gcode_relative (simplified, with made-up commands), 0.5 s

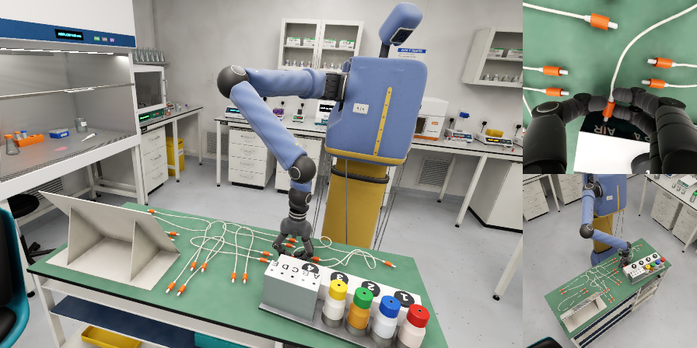R 711 -166 38, 0 1 -100, -17 99 1, 6, tips 0 -15 158, 15 12 161, -15 14 161. Base. Camera 1546 7 718, -86 -33 -38, -38 92 6

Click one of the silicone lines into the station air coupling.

G91 G1 X2.1 Y-0.5 Z-0.2 A0.0 B0.0 C0.0 S0.0
